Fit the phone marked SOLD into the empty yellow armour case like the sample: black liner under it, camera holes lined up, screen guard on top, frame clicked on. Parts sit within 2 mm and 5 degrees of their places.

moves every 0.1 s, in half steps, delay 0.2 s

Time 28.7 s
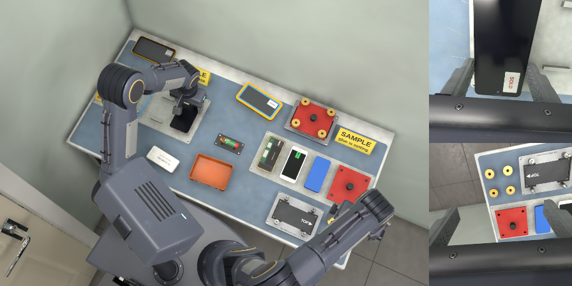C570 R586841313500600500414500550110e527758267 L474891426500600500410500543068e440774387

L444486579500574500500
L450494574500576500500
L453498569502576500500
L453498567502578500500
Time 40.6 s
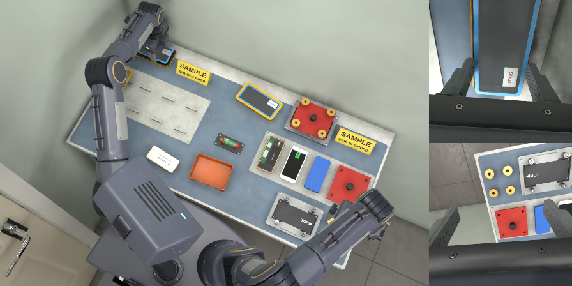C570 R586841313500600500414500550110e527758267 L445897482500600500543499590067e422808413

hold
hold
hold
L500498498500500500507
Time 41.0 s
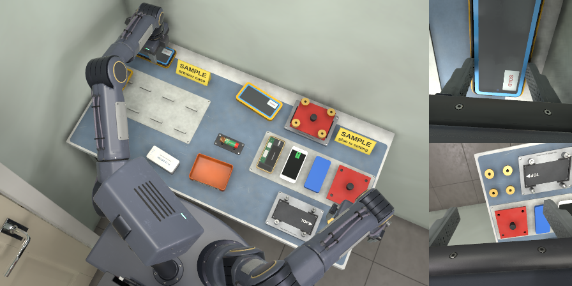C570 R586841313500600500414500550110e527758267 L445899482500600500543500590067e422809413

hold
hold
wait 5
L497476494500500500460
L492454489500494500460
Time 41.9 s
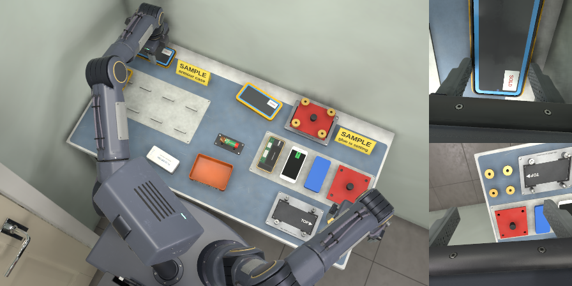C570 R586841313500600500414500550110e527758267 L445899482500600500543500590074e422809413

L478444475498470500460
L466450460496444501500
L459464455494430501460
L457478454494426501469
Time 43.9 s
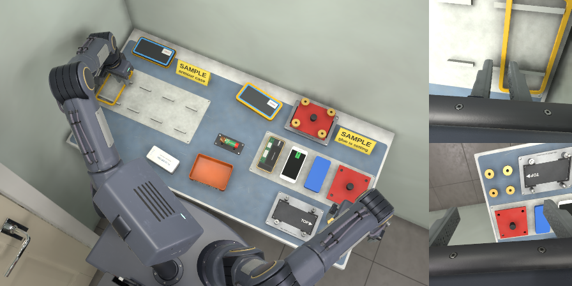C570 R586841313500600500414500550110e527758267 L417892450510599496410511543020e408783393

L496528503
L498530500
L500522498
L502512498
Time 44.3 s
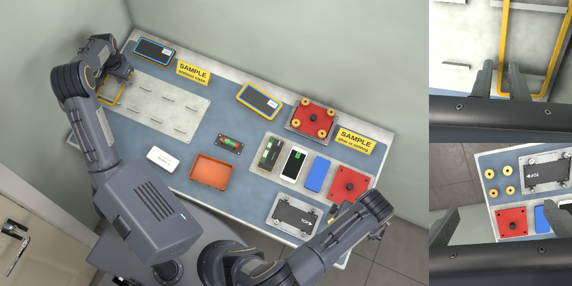C570 R586841313500600500414500550110e527758267 L416896451510599496410511543020e408785395

L502506498
hold
hold
L500498498500498500488
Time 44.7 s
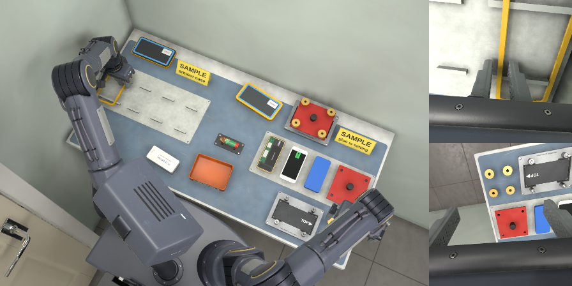C570 R586841313500600500414500550110e527758267 L417899451510599496411511543020e408786397

hold
hold
hold
hold
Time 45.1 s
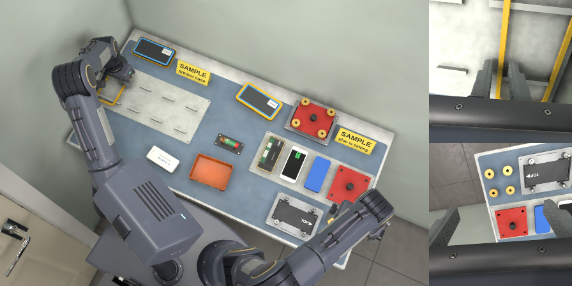C570 R586841313500600500414500550110e527758267 L417899451510599496410511543020e408786397

hold
L500496498500500502497
L498492498503500508500
L498490500506500511500
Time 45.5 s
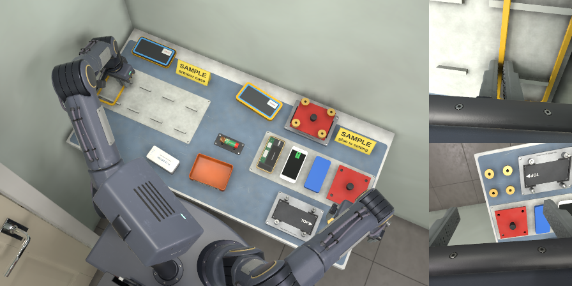C570 R586841313500600500414500550110e527758267 L417899451510599496410511542006e408786397

L504488497506500513509
L509490493506500511500
L513496492
L513506492500500502500
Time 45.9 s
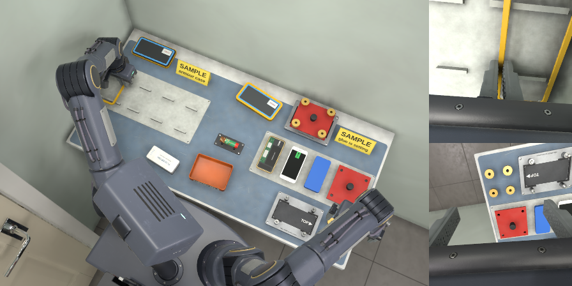C570 R586841313500600500414500550110e527758267 L417898451503600499410503543006e411784396

L509510495
L504508497
hold
L500500498500500500510
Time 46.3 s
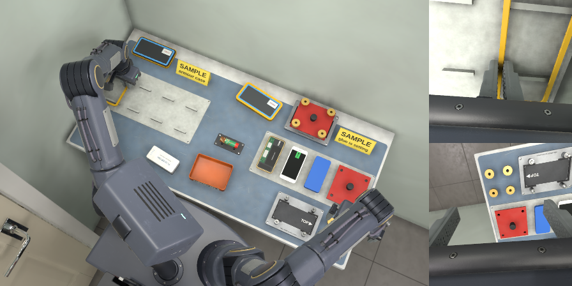C570 R586841313500600500414500550110e527758267 L419899450500600500410500543007e414783395

hold
L500496498500500500540
L500486498500500500540
L496478501500500500540
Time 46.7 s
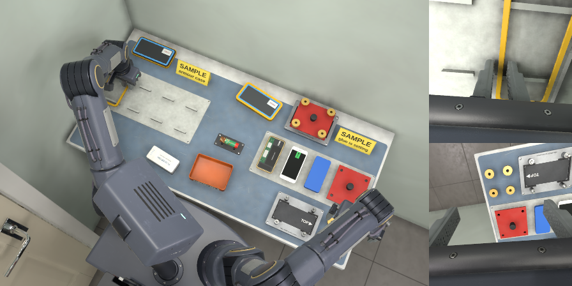C570 R586841313500600500414500550110e527758267 L419899450500600500410500543024e414784396

L481476511500500500540
L467480523500500500528
L465484527
L471488520
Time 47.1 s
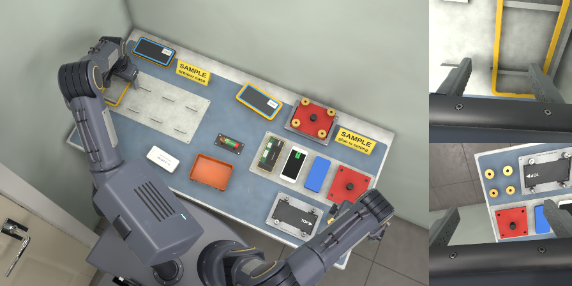C570 R586841313500600500414500550110e527758267 L417895451500600500410500543081e413782394

L483492510
hold
hold
hold
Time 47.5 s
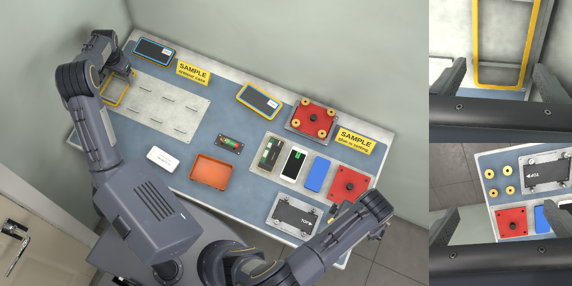C570 R586841313500600500414500550110e527758267 L412893455500600500410500543088e411784395

hold
L500512498
L500524500
L500526500
L500520498
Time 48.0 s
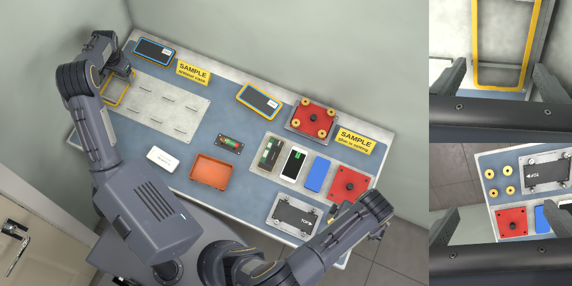C570 R586841313500600500414500550110e527758267 L412895455500600500410500543088e411784396

L500512498
hold
hold
L502498498500500500490
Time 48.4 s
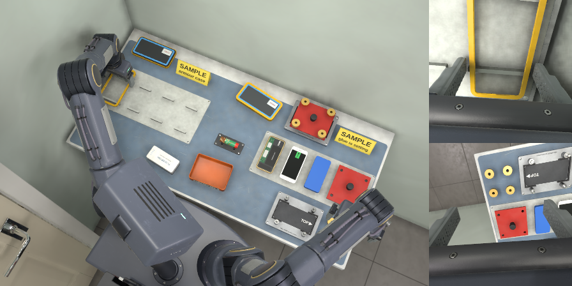C570 R586841313500600500414500550110e527758267 L412899455500600500410500543088e411787398

hold
L500500498
hold
hold
hold
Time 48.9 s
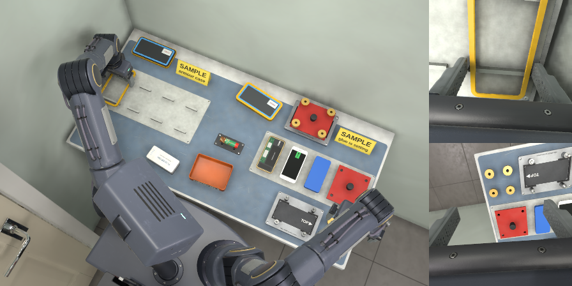C570 R586841313500600500414500550110e527758267 L412899455500600500410500543079e411787398

L500496498
L500490498
L500484498
L500474498
L500468498
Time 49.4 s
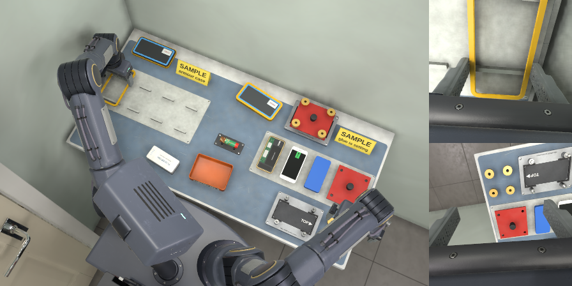C570 R586841313500600500414500550110e527758267 L412898455500600500410500543079e411787398

L500478498
hold
hold
hold
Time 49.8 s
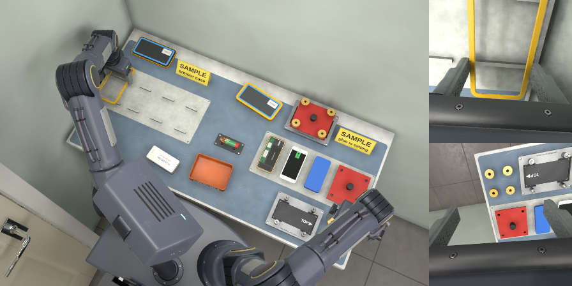C570 R586841313500600500414500550110e527758267 L412893455500600500410500543079e411784396

L508480503502508500500
L521464507502518500500
L543462516500540500500
L562476526500562500500
L565486531500574500500
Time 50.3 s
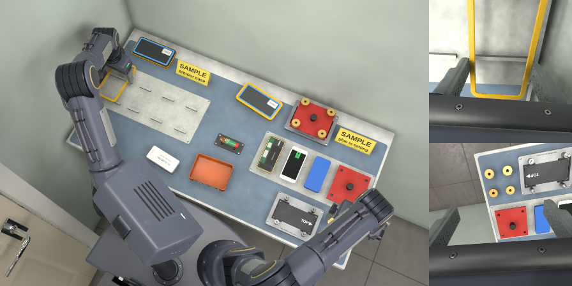C570 R586841313500600500414500550110e527758267 L414890456500600501412500548079e411783394

L557492530500574500500
L549496529500574500500
L545498530500574500500
L543498530500574500500
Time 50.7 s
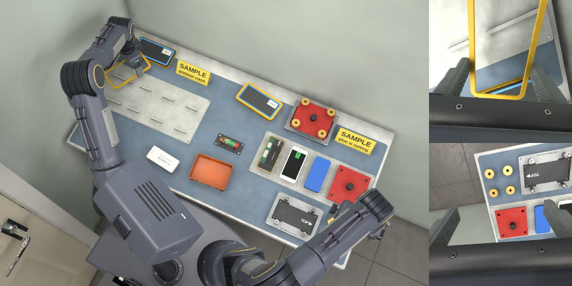C570 R586841313500600500414500550110e527758267 L427886463500600500446500584079e414785398

L541500533502572500500
L538504537502572500500
L534508542500570500500
L534522542500558500500
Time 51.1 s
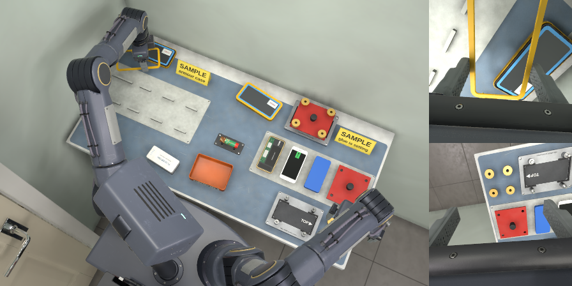C570 R586841313500600500414500550110e527758267 L436886470500600500499500600079e416792403

L533536536502540500500
L523540521502520500500
L509532509
L500518502
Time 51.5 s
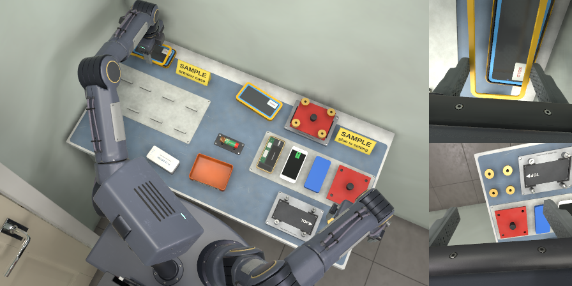C570 R586841313500600500414500550110e527758267 L444891479500600500540500591079e420802410

hold
hold
hold
L503506504500502500500
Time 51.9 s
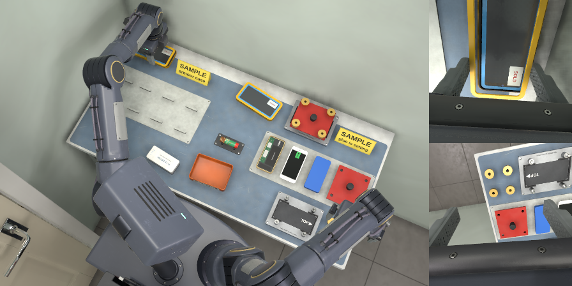C570 R586841313500600500414500550110e527758267 L445896480500600500543500590079e421806412

L505514509
L505514507
L502508502
L500504498
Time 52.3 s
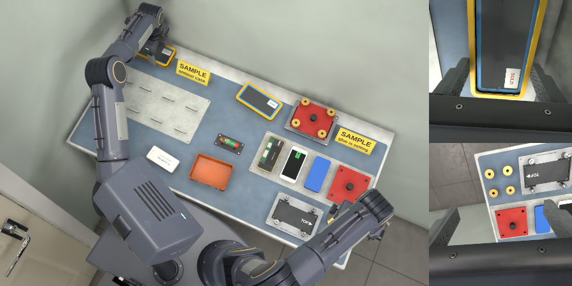C570 R586841313500600500414500550110e527758267 L446898481500600500544500590079e422808413

hold
hold
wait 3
L499500496
hold
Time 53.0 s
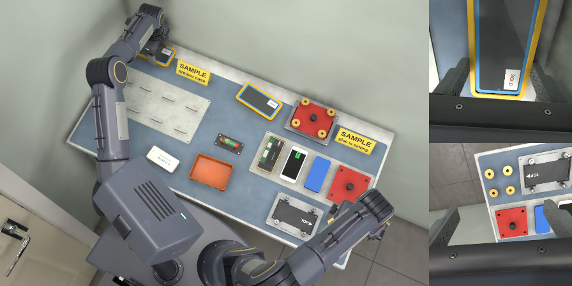C570 R586841313500600500414500550110e527758267 L446899481500600500544500590079e423809413

hold
hold
L500500498500500500508
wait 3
L496492501
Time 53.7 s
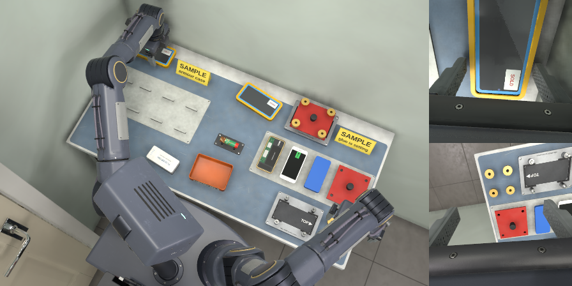C570 R586841313500600500414500550110e527758267 L446900481500600500544500590087e423809413

L492484501
L483482506
L471490512
L471496512
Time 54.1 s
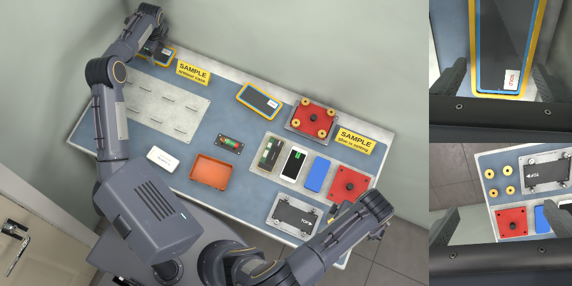C570 R586841313500600500414500550110e527758267 L445898482500600500544500590087e422809413

hold
hold
hold
L500498498500500500476
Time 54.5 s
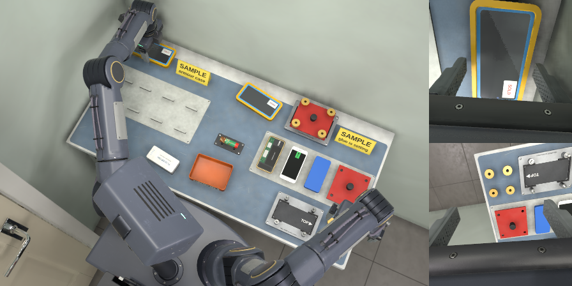C570 R586841313500600500414500550110e527758267 L440897484500600500544500590087e421810413

hold
hold
hold
hold
hold
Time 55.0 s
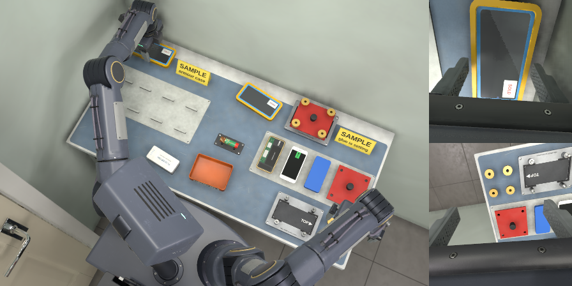C570 R586841313500600500414500550110e527758267 L440897484500600500544500590074e421810413

L500502498
L500506498
L500514498
L500520498
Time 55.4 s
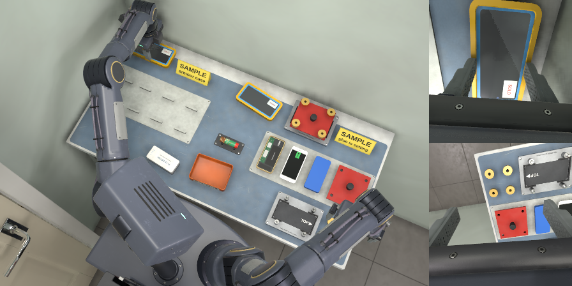C570 R586841313500600500414500550110e527758267 L440898484500600500544500590063e421810413

L500528498
L500538498
L500542498
hold
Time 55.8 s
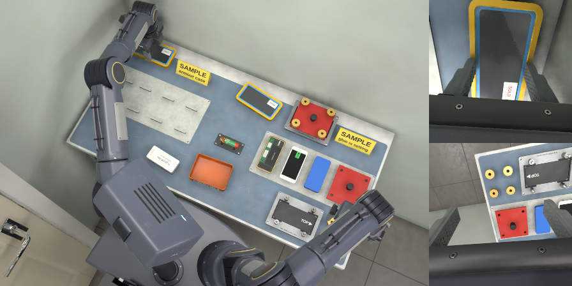C570 R586841312500600500414500550110e527758267 L440899484500600501543499590063e421811414

L498530498
L498512498
L500500498
L500494498
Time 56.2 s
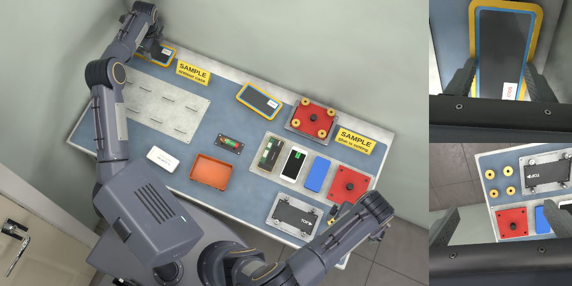C570 R586841312500600500414500550110e527758267 L440899484500600500543500590063e421812414

L500490498502500500523
hold
L497494496500500500500
hold
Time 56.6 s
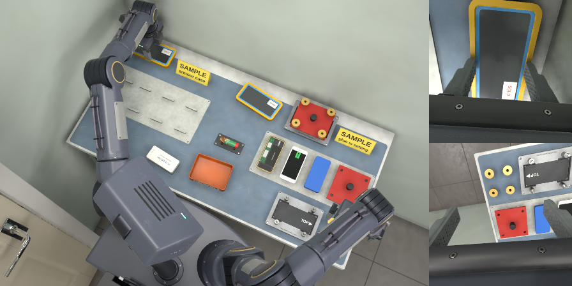C570 R586841313500600500414500550110e527758267 L441898484500600500543500590063e421811413

L500498498
hold
L500502498
L500508498
L500510498
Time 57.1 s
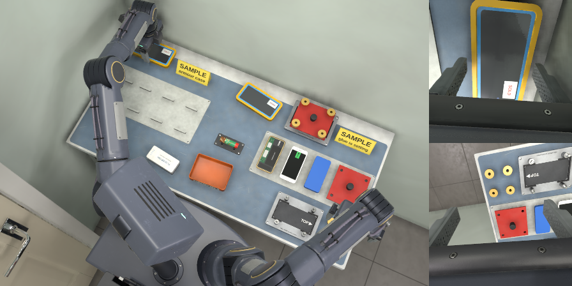C570 R586841313500600500414500550110e527758267 L440898484500600500543500590086e421810413

L500506498
hold
hold
L500498500500500500492
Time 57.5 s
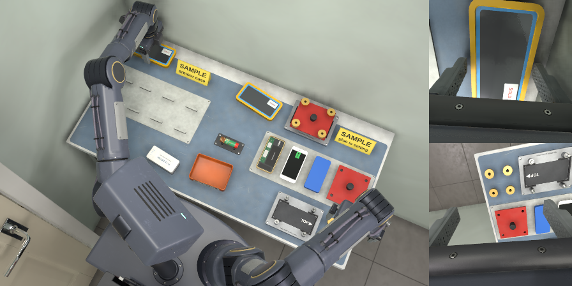C570 R586841313500600500414500550110e527758267 L440899484500600500543500590086e421811414

hold
hold
hold
hold
L500494498
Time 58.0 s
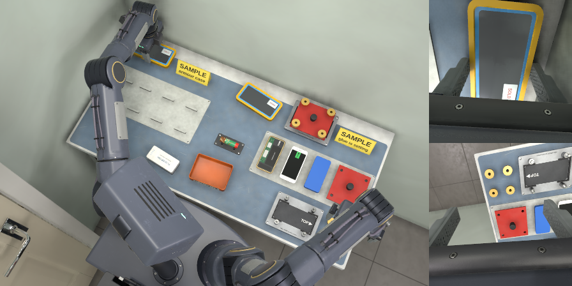C570 R586841313500600500414500550110e527758267 L440899484500600500543500590079e421811414

L500490498
L500488498
hold
hold
hold
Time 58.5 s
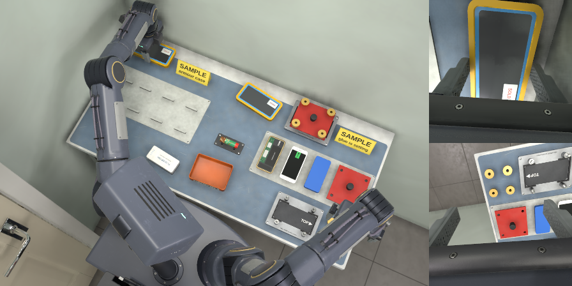C570 R586841313500600500414500550110e527758267 L440899484500600500543500590079e421811414

L500502498
L500506498
hold
L500498498502500500508
hold
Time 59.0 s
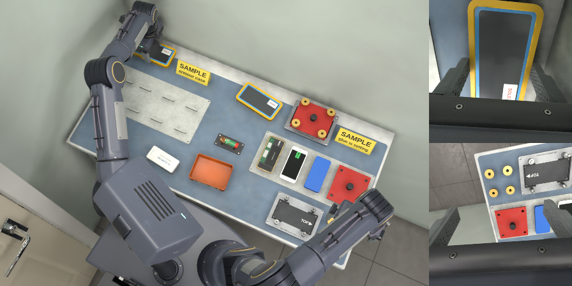C570 R586841313500600500414500550110e527758267 L440899484500600500543500590079e421811414

L500498498500500500500
hold
hold
hold
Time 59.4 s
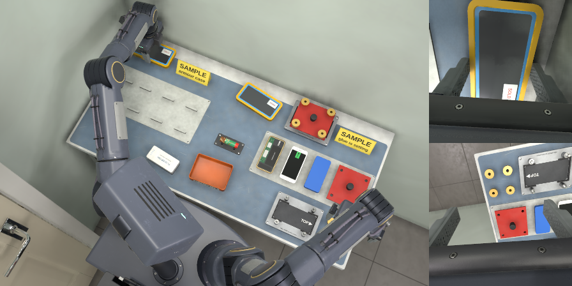C570 R586841313500600500414500550110e527758267 L440899484500600500543500590079e421811414

L500494498
L499478496
L501458494
L505436481
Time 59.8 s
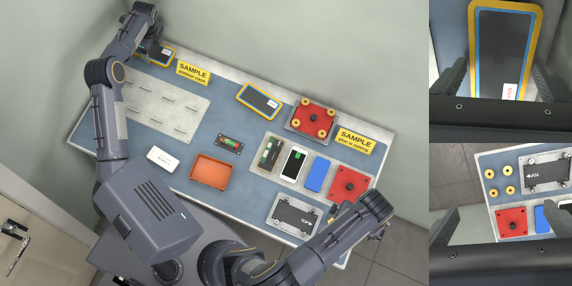C570 R586841313500600500414500550110e527758267 L440899484500600500543500590087e421811414

L510426470
L511428464
L511442462
L510456468
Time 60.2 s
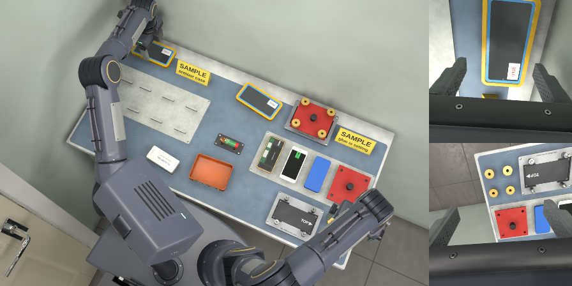C570 R586841313500600500414500550110e527758267 L442885480500600500543499590087e420802410

L507470477
L504484487
L501494494
hold
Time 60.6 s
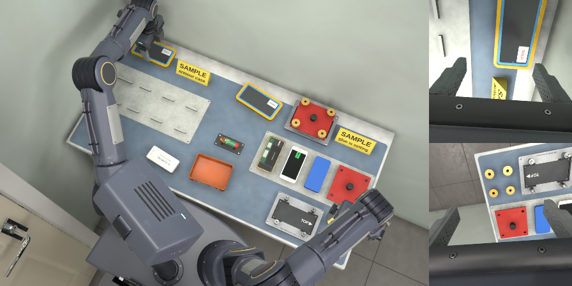C570 R586841313500600500414500550110e527758267 L444877474500600500543500590087e419793404

hold
hold
hold
hold
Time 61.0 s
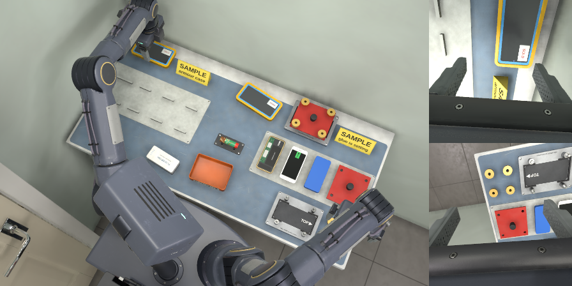C570 R586841313500600500414500550110e527758267 L444877474500600500543500590087e419793404

hold
hold
hold
hold
